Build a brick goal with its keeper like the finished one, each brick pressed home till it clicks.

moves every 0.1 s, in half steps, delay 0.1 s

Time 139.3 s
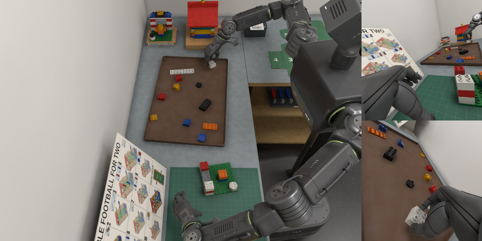C553 R529757531500600501412501452015t513520604i512557605m506537559r492534553l482533548e619692552 L499757350520581555566530431080t513510603i518411604m503410605r489410602l476412586e566692323

R487476372498510500500m500500497r500500498l500500498
R487476372498510500500
R487478372498510500500m500500498r500500498l500500498
R487478372498510502500
R487480372498510502500m500500498r500501498l500501498
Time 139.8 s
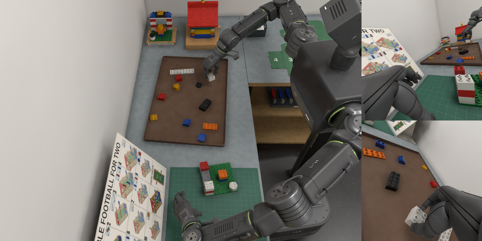C553 R526753503500600501409501459015t513519604i512557605m506537555r492533550l482533545e605690553 L499757350520581554566530431080t513510603i518411604m503410605r489410602l476412586e566692323

R487482372498510500500
R487486372498510500500
R487488372498510500500e353468454 Le500502502
R487490372498510500500m500501499r500501499l500501499
R487492372500510500500
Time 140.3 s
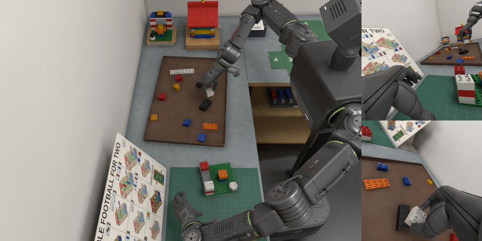C553 R523749474500600500406500466015t513519604i512557605m506537554r492534548l482534543e575684545 L499757350520581554566530431080t513510603i518411604m503410605r489410602l476412586e566692322

R489496371500510500500
R489498370498510500500e369490393
R489500370498510500500e380492378
R487502370498510500500
R489504371500508500500e410502368
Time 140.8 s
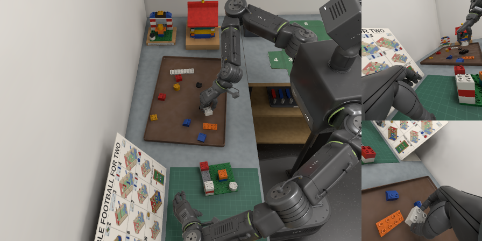C553 R520749448500600500404500473016t513519604i512557605m506538553r492535547l482535543e551681527 L499757349520581554566530431080t513510603i518411604m503410605r489410602l476412586e566692322

R489506371498508502500e425492359
R489506371498508502500e439476347
R487506372498510502500e454460340
R487506372500510500500e469464345
R488506376500510500500e482486359
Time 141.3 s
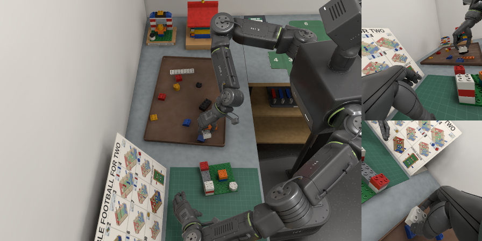C553 R517751419500600500402500480016t513519604i512557605m506538553r492535547l482535543e535678495 L499757349520581555566530431080t513510603i518411604m503410605r489410602l476412586e566692322

R489508382498508500500e493508373
R490510394498506502500
R494516422498504502500
R495520450
R499518478
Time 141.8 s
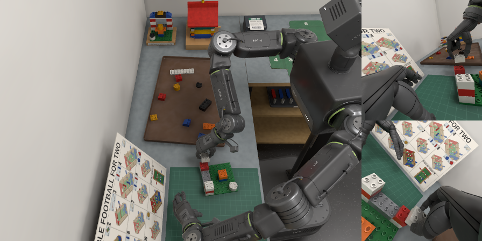C553 R514754393500600501401500486016t513519604i512557605m506538553r492535547l482535543e533679465 L499757349520581555566530431080t513510603i518411604m503410605r489410602l476412586e566692322

hold
hold
R500498502
hold
hold
R500502502
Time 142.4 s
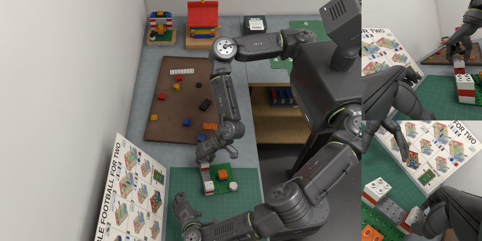C553 R513755391500600500401500486016t513519604i512557605m506538553r492535547l482535543e533680464 L499757349520581555566530431080t513510603i518411604m503410605r489410602l476412586e566692322

R500504502502498502500
R500506502
R500506502
hold
R502504502
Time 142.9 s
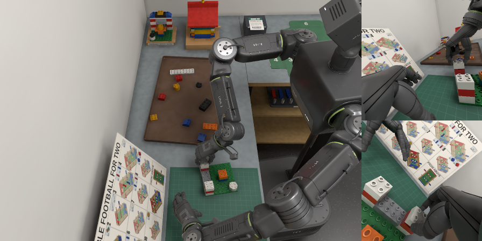C553 R513756391499600501401499485016t513519604i512557605m506538553r492535547l482535543e533681463 L499757349520581555566530431080t513510603i518411604m503410605r489410602l476412586e566692322

hold
hold
R503502503
R503502505
hold
R503502505
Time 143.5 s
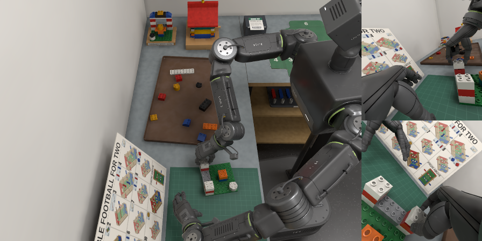C553 R513757391499600501401499485015t513519604i512557605m506538553r492535547l482535543e533681463 L499757349520581555566530431080t513510603i518411604m503410605r489410602l476412586e566692322

hold
hold
hold
R502508502
R502514502
R502520502
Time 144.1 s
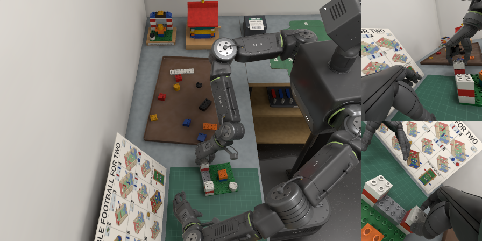C553 R513757391499600501401499485015t513519604i512557605m506538553r492535547l482535543e533682463 L500757349520581555566530431080t513510603i518411604m503410605r489410602l476412586e566692322

R500522502
hold
hold
hold
R501508504t502524493i504477492r500501500
R503498503t501508498i501492498
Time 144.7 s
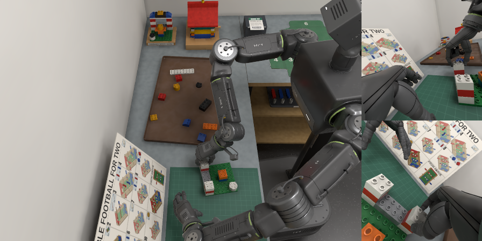C553 R513758391499600501401499485015t512519604i512557605m506538553r492535547l482535543e533682463 L500757349520581555566530431080t513510603i518411604m503410605r489410602l476412586e566692322

R502496502t500499500i500501500r500499500
R502496502t500499500i500501500r500499500
R503490503t500499500i500501500
R502482508t500498500i500502500e500482502
R497466525t500494500i500505500m500500501r500500501l500500501
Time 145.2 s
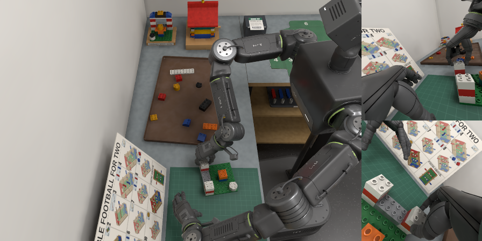C553 R513757391499600501401499485019t512517604i512560605m506538553r492535547l482535543e533682464 L499757349520581555566530431080t513510603i518411604m503410605r489410602l476412586e566692322

R492456551500498500500t500490500i500511500m500499504r500498502l501498502
R487460584m500500505r500499505l500499503
R483474612t501496500m499500505r500499504l500499505
R482484627500498500500m499500505l500499504e509474617
R481490631r500500502l500499503
